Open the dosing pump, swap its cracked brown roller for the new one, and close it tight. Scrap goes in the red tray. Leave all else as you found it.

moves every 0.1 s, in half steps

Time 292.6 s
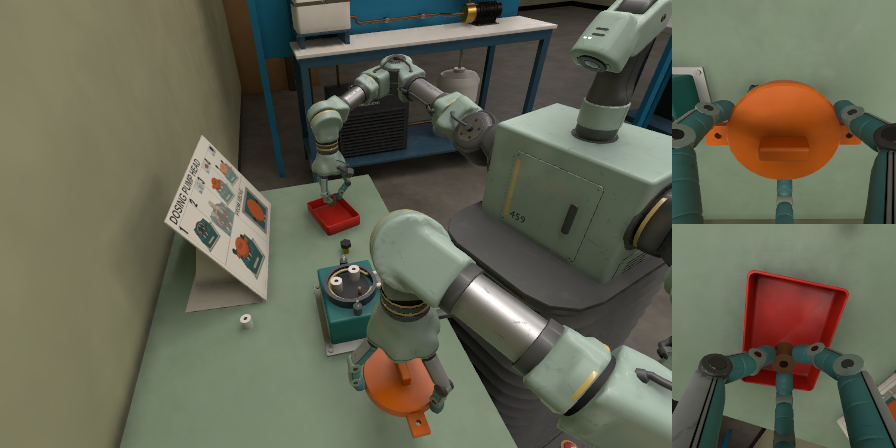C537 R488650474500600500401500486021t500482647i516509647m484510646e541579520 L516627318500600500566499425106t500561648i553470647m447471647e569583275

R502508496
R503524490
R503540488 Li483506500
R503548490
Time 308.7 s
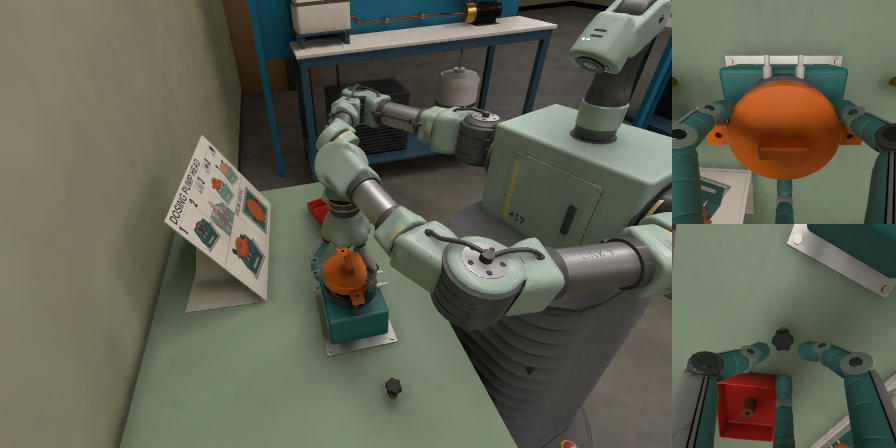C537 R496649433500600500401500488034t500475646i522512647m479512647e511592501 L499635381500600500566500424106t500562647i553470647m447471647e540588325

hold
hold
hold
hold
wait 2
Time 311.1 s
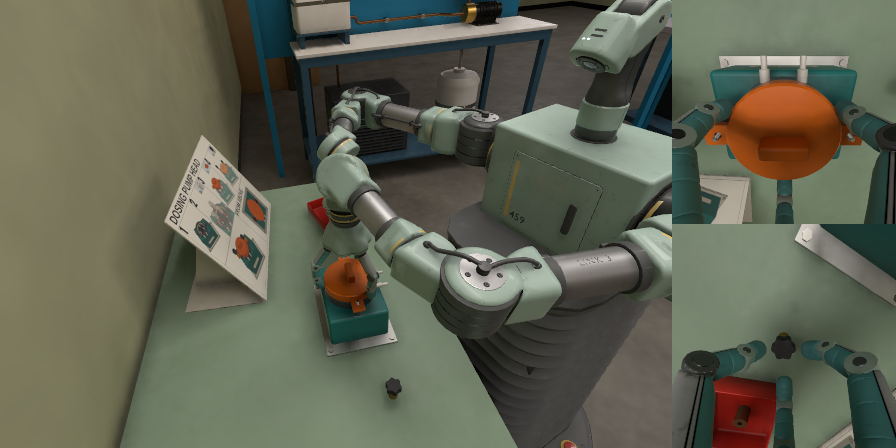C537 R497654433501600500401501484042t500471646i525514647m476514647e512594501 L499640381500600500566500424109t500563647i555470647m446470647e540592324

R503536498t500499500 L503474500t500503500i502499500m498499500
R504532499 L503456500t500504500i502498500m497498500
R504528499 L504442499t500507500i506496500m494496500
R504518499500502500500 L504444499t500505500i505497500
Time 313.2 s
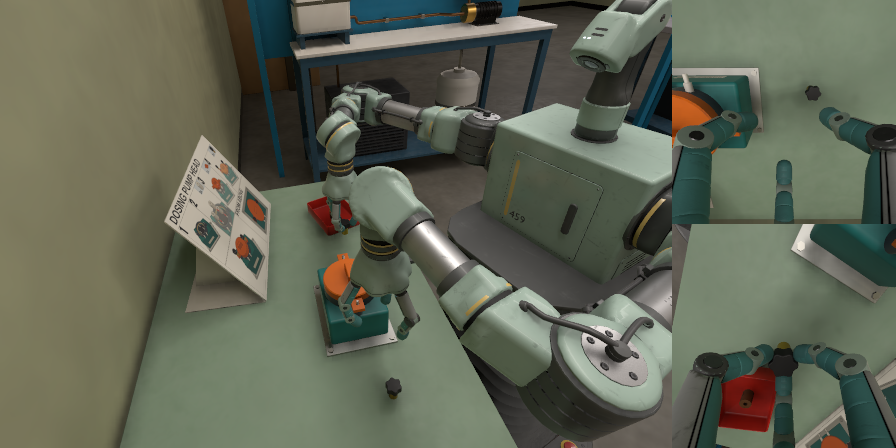C537 R497641432499600500401499483024t500480646i517510646m483510647e511590501 L512628343499600500565500424064t500546647i531482647m467481647e555586290

R502392442502466499500 L533570417500502497500t500488500i495503500m505503500
R500420418502456499500i495497498 L523596449t500487500m504502500
R500446401502452499500 L513606473500502500500t500497499i494504499m506503499
R500468384500452500500 L507596490t500496500i499501500m501501500
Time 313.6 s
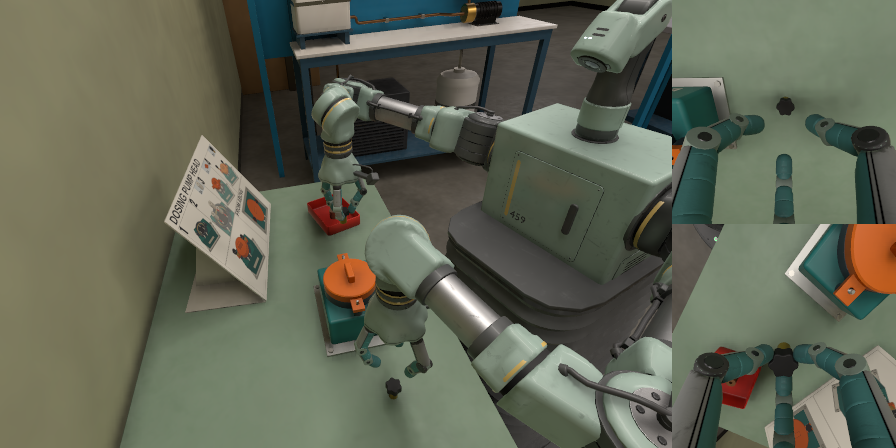C537 R496627421500600500407500464024t500480646i517509646m483510646e503583489 L516641332501600500564500423045t500533647i526485647m474485647e562595281

R500484374500454500500 L505574496
R501498381500462500500 L504546499t500497500
R502510397500468500500 Lm499499500
R504524430498478501500
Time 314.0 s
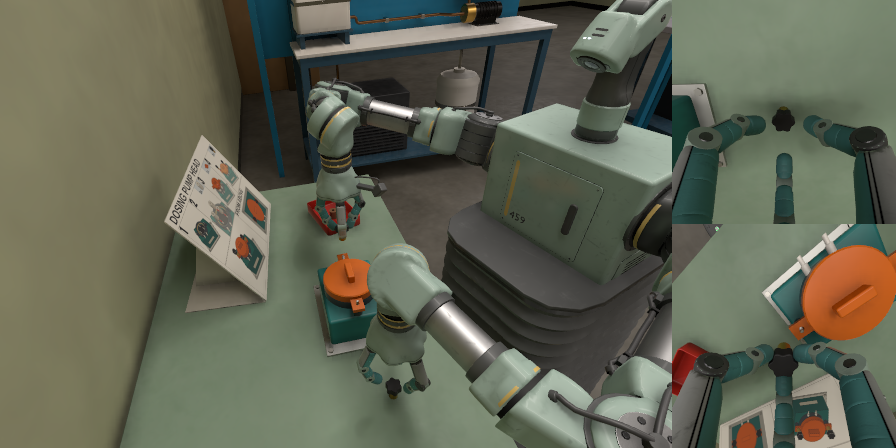C537 R496626403500600501417501444024t500480646i517509646m483510646e494579471 L516651332500600500564500423044t500530647i526485647m474485647e563602280

R504530460
R503524483
Rt500504498m505496498
R502504499
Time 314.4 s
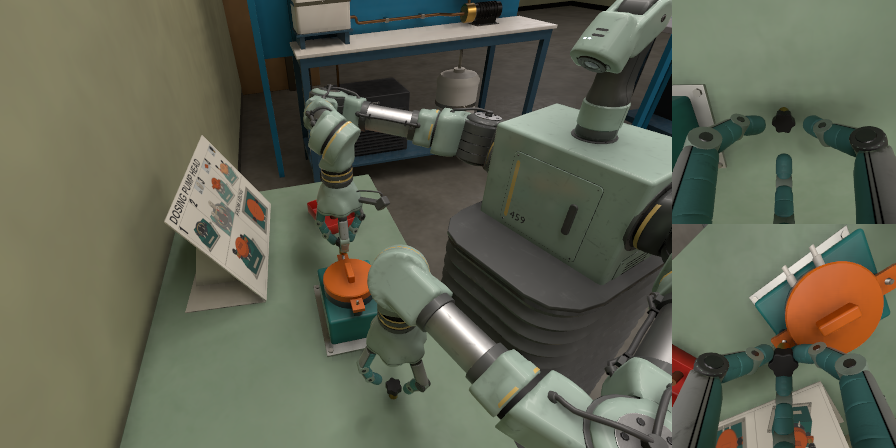C537 R496630398500600500421500439024t500480646i517509646m483510646e492581467 L516651332500600500564500423044t500530647i526485647m474485647e563602280

hold
hold
hold
Rt500506498i493497497m507495497
Rt500509496i489494495m511493494
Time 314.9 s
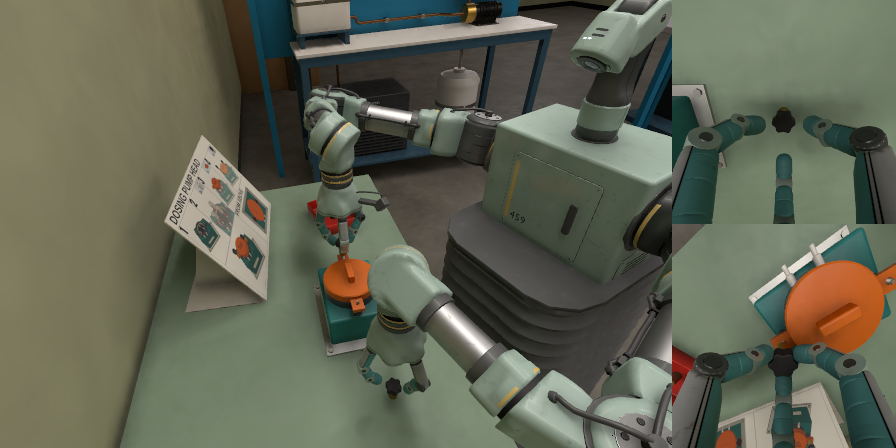C537 R496630398500600500421500439024t500480646i517510646m483509647e492581467 L516651332500600500564500423044t500530647i526485647m474485647e563602280

R502500499t500510496i487493494m513492493
R502502499i488493494
R502506499t500510496
R503506500
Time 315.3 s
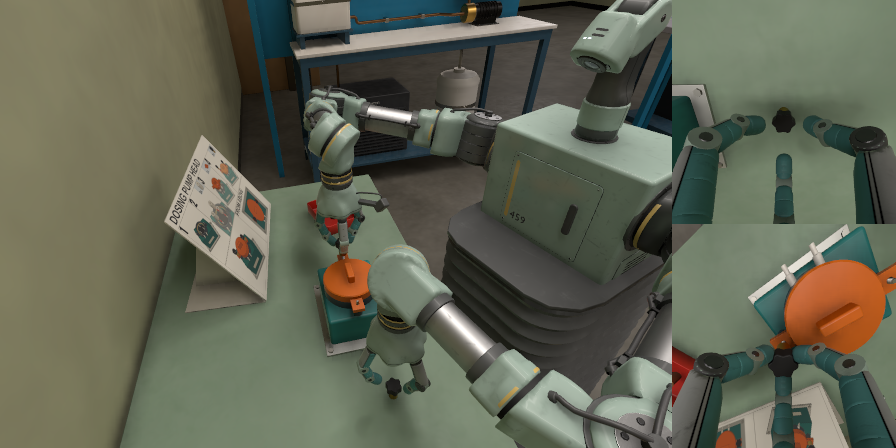C537 R496631398500600500421500439023t500480646i516509646m483509646e492582467 L516651332500600500564500423044t500530647i526485647m474485647e563602280

R504508499
R504508499
R503508498
hold
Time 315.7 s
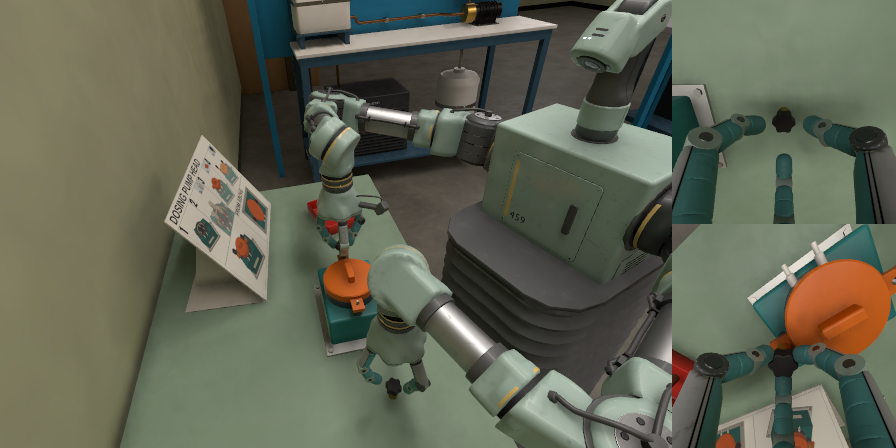C537 R496633398500600500421500439023t500480646i516509646m483509646e492583467 L516651332500600500564500423044t500530647i526485647m474485647e563602280

hold
hold
R503500500502544499500t500511495i486492493m515491492
R503500500503590500500t500512495i486491493
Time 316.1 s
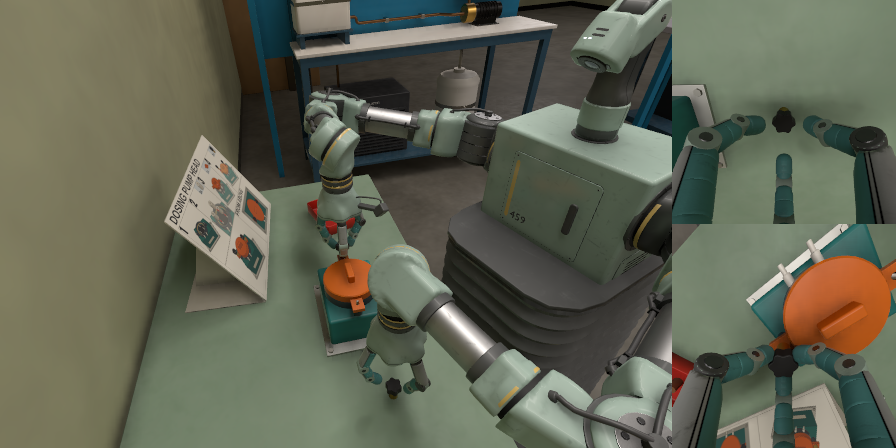C537 R496633398500600500415500448022t500480646i516509646m483509646e491583467 L516651332500600500564500423044t500530647i526485647m474485647e563602280

R503500500503628500500m515491492
R503500500501644502500
R503500500500650500500
R503500500498652501500
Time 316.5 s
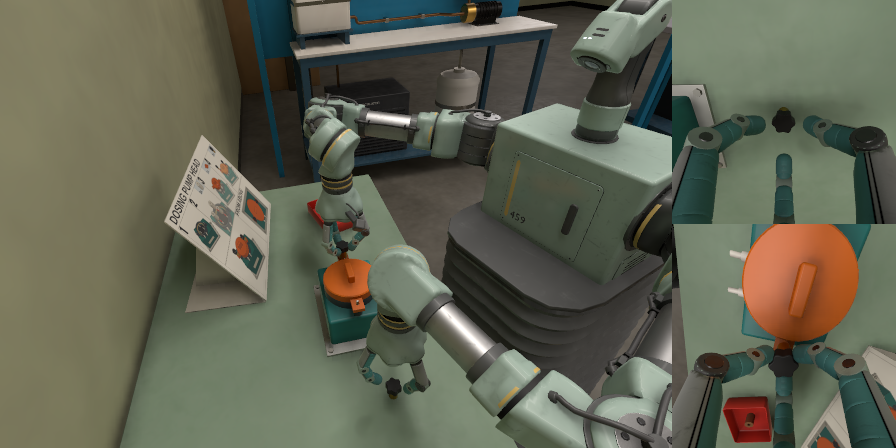C537 R496633398500600501402500520022t500481646i516509646m484510646e491586466 L516651332500600500564500423044t500530647i526485647m474485647e563602280

R503500498500654500500
R503500498501654502500
R503500498501652502500e493536487
R503500498501652502500
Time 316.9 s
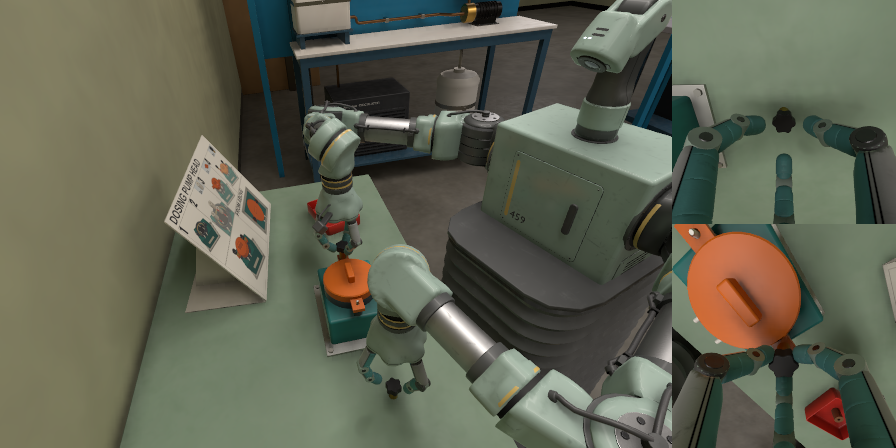C537 R496633398500600501448500586022t500481646i516509646m484510646e490590465 L516651332500600500564500423044t500530647i526485647m474485647e563602280

R503500498501652502500
R502500499500654500500
R502500499500654500500e498518494
R502500499500654503500i485492492m514489492
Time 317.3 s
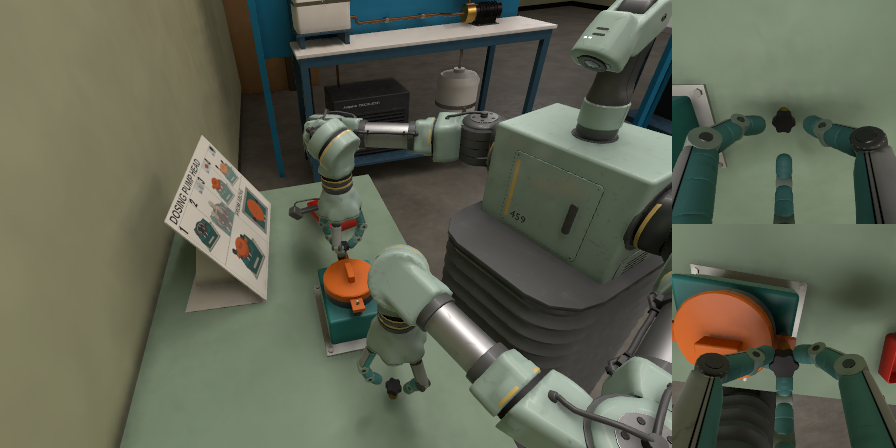C537 R496633398501600500528499596022t500481646i516509646m484510646e490595464 L516651332500600500564500423044t500530647i526485647m474485647e563602280

R502500499501652502500e499504498
R502500499501652502500e499504498
R502500499501652502500e499500498
R502500499501654502500e498506494
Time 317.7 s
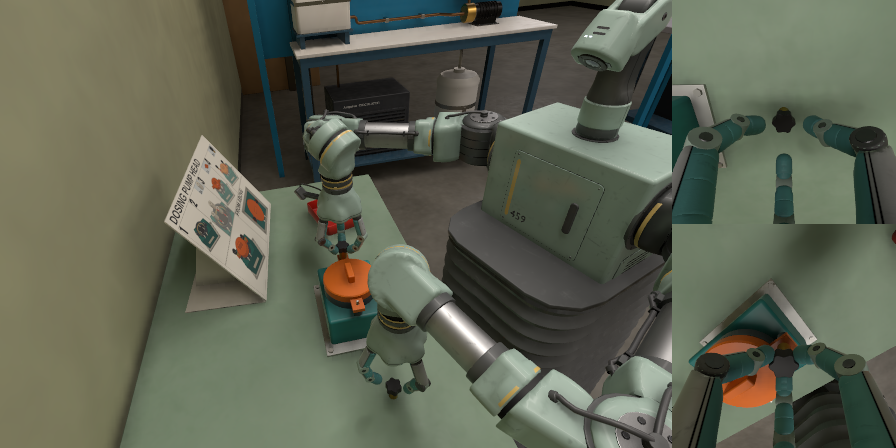C537 R496633398500600501589500545022t500481646i516510646m484510646e490596464 L516651332500600500564500423044t500530647i526485647m474485647e563602280

R502500499501654502500e499500498
R502500499498654501500e500504500
R502500499498652501500e500498497
R502500499500652503500e499504496
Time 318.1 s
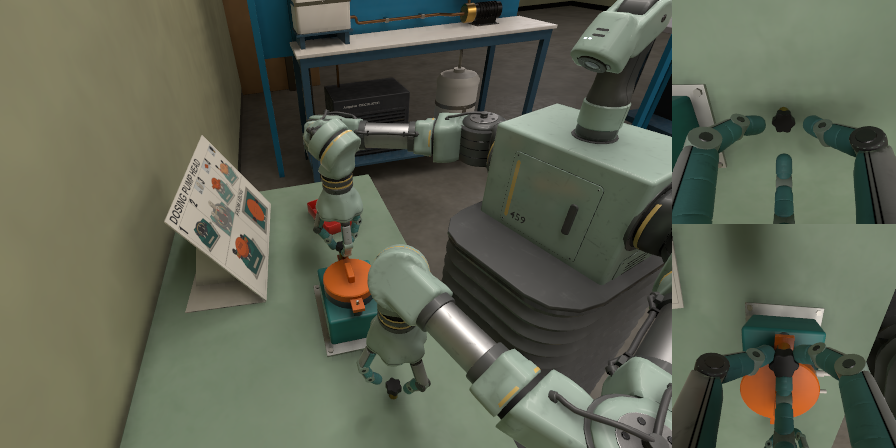C537 R496633398500600500594500465022t500481646i516509646m484509646e490596464 L516651332500600500564500423044t500530647i526485647m474485647e563602280

R502500499501652502500e500500497 Le498500501
R502500499500652500500e499500496
R502500499500654500500
R502500499500654500500e499508498
